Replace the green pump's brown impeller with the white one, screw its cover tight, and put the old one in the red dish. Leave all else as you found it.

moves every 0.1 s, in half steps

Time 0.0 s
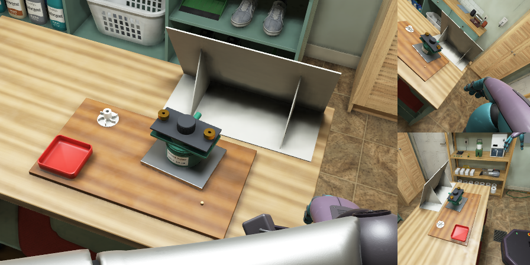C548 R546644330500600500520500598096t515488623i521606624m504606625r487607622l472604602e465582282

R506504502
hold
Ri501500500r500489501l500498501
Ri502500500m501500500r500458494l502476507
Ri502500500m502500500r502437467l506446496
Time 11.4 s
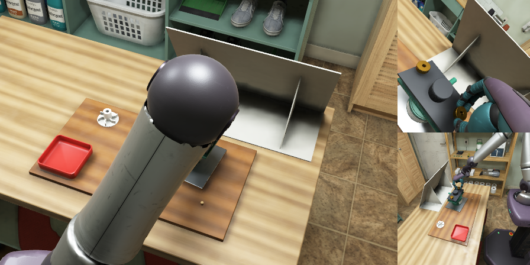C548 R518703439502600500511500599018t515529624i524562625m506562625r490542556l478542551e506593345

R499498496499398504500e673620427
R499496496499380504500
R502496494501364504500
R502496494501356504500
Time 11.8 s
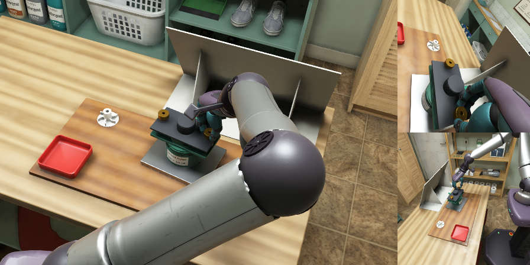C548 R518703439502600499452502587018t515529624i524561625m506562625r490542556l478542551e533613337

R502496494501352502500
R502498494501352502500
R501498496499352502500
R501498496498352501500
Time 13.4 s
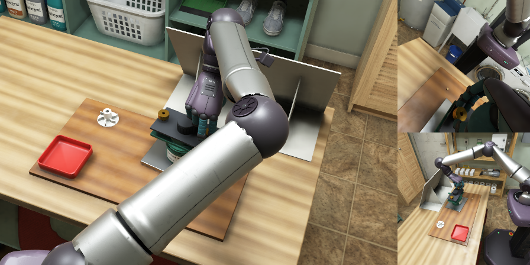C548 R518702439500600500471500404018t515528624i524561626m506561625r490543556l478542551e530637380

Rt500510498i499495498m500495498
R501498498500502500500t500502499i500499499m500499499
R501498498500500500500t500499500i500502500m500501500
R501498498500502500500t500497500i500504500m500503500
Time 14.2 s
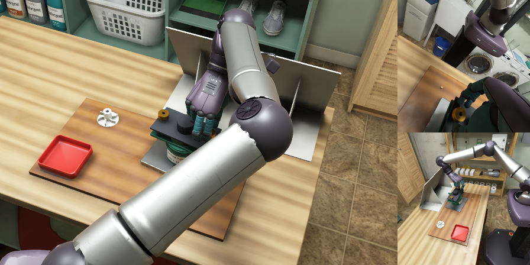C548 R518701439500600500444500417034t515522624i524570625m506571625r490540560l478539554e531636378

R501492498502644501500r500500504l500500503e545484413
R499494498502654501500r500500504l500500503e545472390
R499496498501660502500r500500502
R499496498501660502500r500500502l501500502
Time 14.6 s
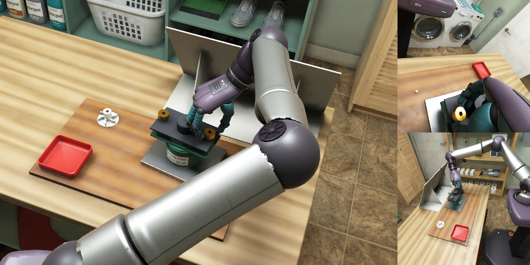C548 R518701439502600500401502485033t515523624i524570625m506570625r490540565l478539558e538632363

R499496498501660502500
R499498498501660502500r500500501l501500501
R498498499501660502500
R497500497503660503500
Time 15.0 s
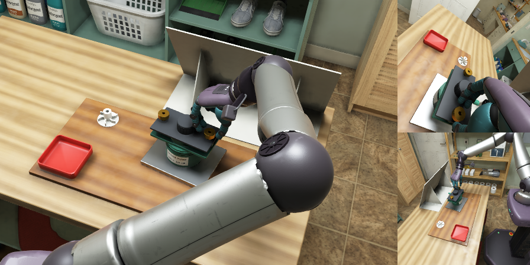C548 R518701439501600499425501566032t515523624i524570625m506570625r490540566l479539559e535618344

R497500497504660501500
R497502495502654499500
R499500496502628499500
R501496496505598497500
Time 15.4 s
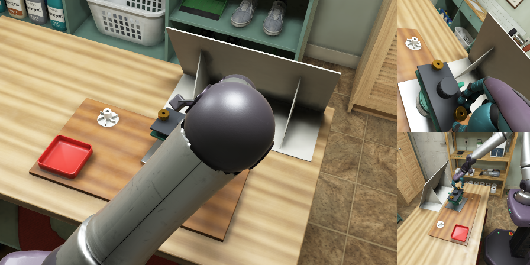C548 R518701439500600498494502600032t515523624i524570625m506570625r490540566l479539559e514597343

R503494497505574497500
R503496497502562499500e392458545
R501496498501558498500
R501496498501556498500e395476550
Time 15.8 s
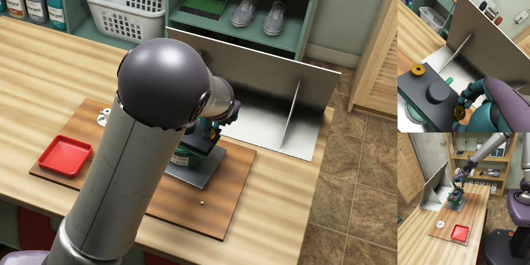C548 R518702438500600499529501596032t515523624i524570625m506570625r490540566l479539559e495589350

R498496499501554498500
R499496498502552499500
R499496498502550501500
R501496498500550500500e408502541
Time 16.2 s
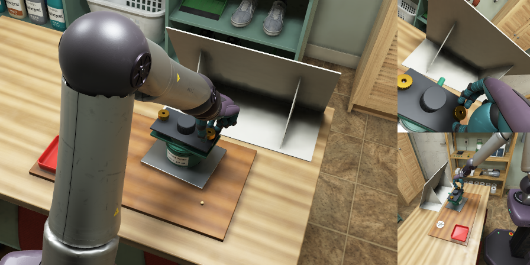C548 R518701438499600500555500583032t515523624i524570625m506570625r490540566l479539559e479587358

R501494498500550500500
R502496499501554498500e421510538
R501496498501566498500
R501498498501582498500
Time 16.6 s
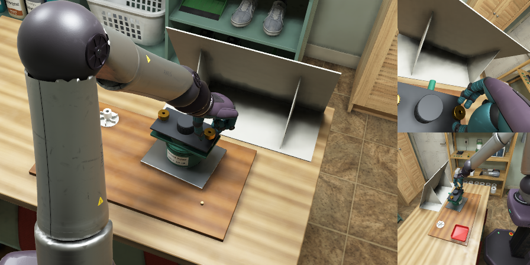C548 R518701438499600500578501562032t515523624i524570625m506570625r490540566l479539559e466588364

R500496500501596498500
R502496501501616498500
R502496501501634498500
R501498498500650500500
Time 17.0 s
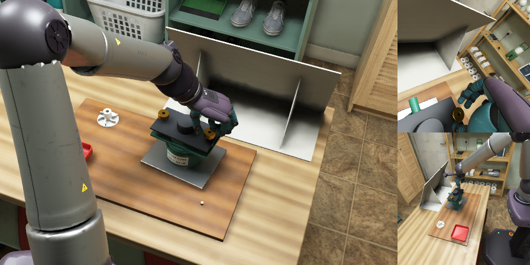C548 R519700439500600501600500504032t515523624i524570625m506570625r490540566l479539559e452594374

R497500497500656500500
R495502496499658502500
R497504497499658502500
R497504497499658504500
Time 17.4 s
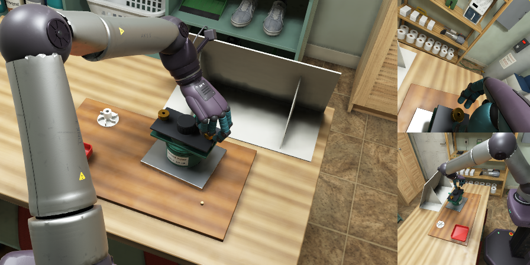C548 R519700439502600501568500426032t515523624i524570625m506570625r490540566l479539559e449607391

R499504498499660504500
R499508498501660504500
R499510498501656504500t500504500i499495500m500495500
R501512498500634506500t500505500
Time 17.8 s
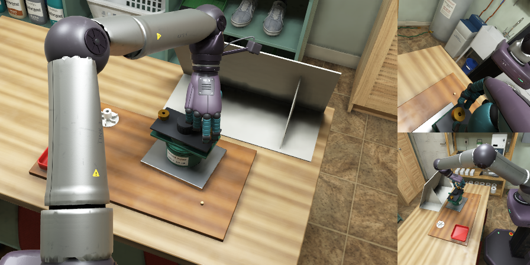C548 R518701439503600501488501401028t515525624i524568625m506567625r490540566l479539559e460620403

R501510498500606506500i500495500m500495500
R501508498500568506500t500504500i500495500m500495500
R501506496501538504500t500499500i500495500m501495500
Ri500495500m501495500
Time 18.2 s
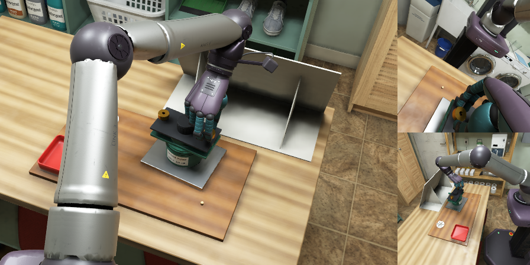C548 R518702439501600500452500412022t514526625i524562626m506562626r490540566l479539559e468624406

Rt501505499i500499499m500499499
Rt502513497i499497498m499498498r500500498l500500499
Rt502518495i499495498m499495497r500500497l500500497
R501500498500490500500t502517495i499494498m500494497r500500497
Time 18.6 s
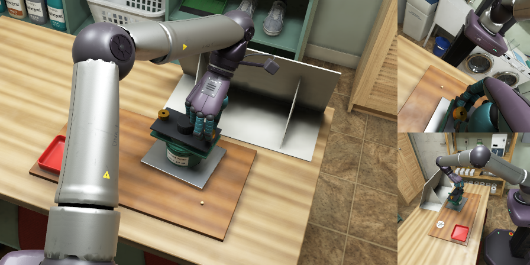C548 R518703439500600500451500413019t514528624i524562625m506562625r490540563l479539557e469624406

R501500498500468500500t503516496i499493498r500500497l501501498
R499500496500438500500r500500497l501501498
R501500496500402500500l501501498
R501500496500376500500r500500497l500500498
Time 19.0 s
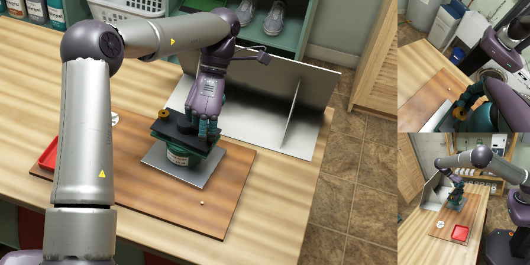C548 R518703439500600500484501401019t515528624i524562625m506561624r490540560l479541554e465623405

R501498496500360500500
R501498498498354499500m500494498r500501497l500500498
R501498498498352499500
R501498498499352498500e446420417
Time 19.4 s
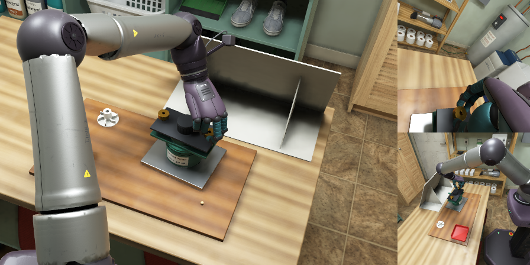C548 R518702439500600500559501419019t516528624i524562625m506561624r490541557l479541552e452614397

R501498498501352498500t500516496r500501499l500501499
R501498498501350498500
R501500498501350498500
R499500498501350498500r499501499
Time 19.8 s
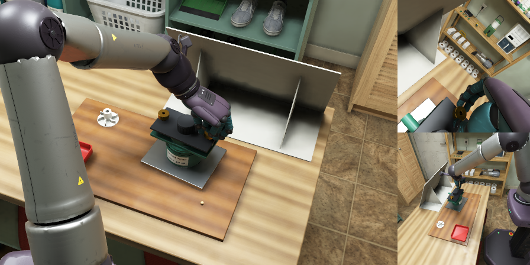C548 R519702439500600500599500487019t516528624i524562625m506561625r490542557l478541551e449601382

R499500498500352500500
R499500498500364500500
R499500498502390501500
R499500498502416499500
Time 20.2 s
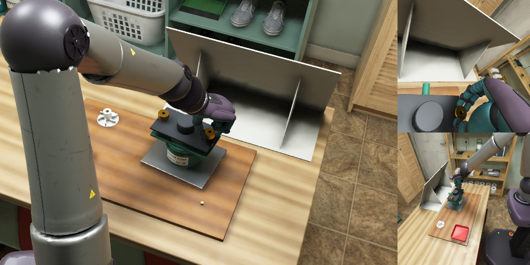C548 R518702439500600499583501555018t516529624i524563625m506562625r490543556l478542551e459591369

R499500498502432499500
R499500498502440501500t499514496
R499500496502442501500e591488455
R499500496502446501500
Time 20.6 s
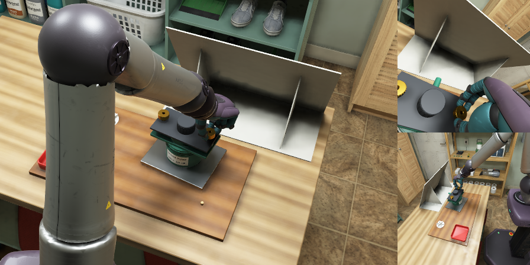C548 R518702439500600499560500580018t514530624i524563625m506563625r490543556l478542551e472588362

R499500496502450501500
R499500496500452500500
R499500496499452502500e606510448
R499500496499452502500
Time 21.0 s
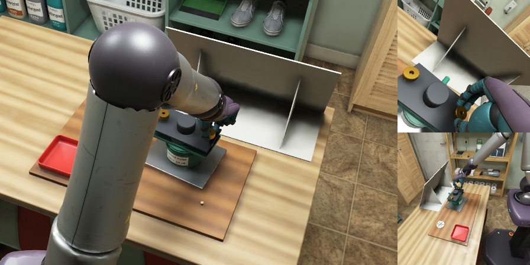C548 R518702439501600499536500593018t514530624i524563625m506563625r490543556l478542551e487588355

R499500496501448502500
R499502496501436502500e629542438
R499500496501424504500
R499500498501412504500
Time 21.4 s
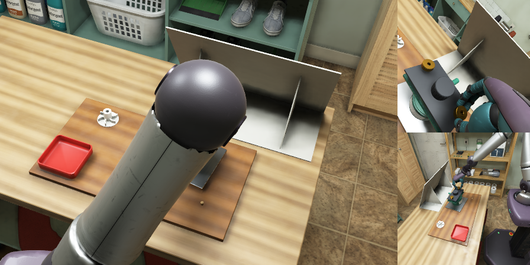C548 R518702439502600499501501600018t514530624i524563625m506563625r490543556l478542551e505593346

R499498498501392504500t502514496
R499498498501374502500
R499498496501362502500
R501498496501356502500
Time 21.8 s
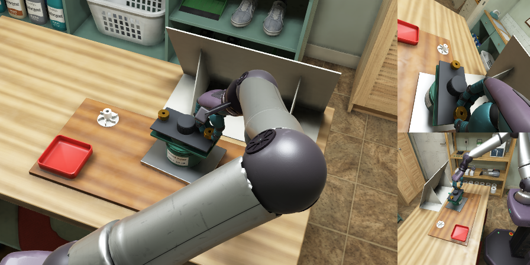C548 R518702439502600500438501579018t514529624i524562625m506563625r490543556l478542551e530611339

R501498496499352504500
R499498496499352504500
R499500496498352501500
R499500496498352501500t503515496
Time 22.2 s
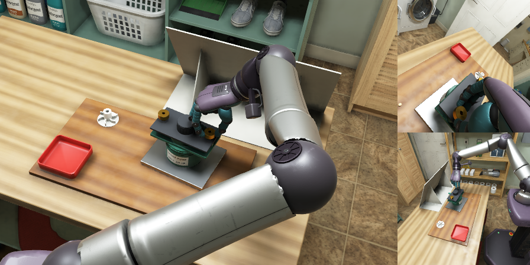C548 R518702439501600501400501509018t514529624i524562625m506563625r490543556l478542551e541630351

R499500496498352499500
R499500496498352499500
R499498496498352499500
R499500496496356499500
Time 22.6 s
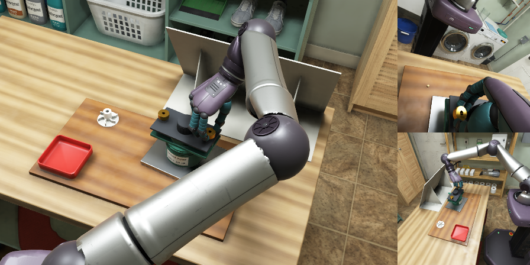C548 R518702439500600502425501434019t515529624i524562625m506562625r490543556l478542551e537637370

R499498496496376499500e449492573
R499498496496402499500
R501498496498438499500
hold
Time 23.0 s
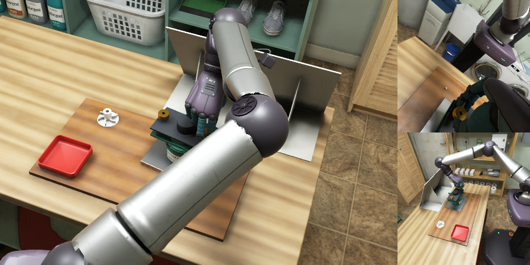C548 R518702439499600500468500405019t516529624i524562625m506562625r490543556l478542551e530636380

hold
R501500496501496498500
hold
hold
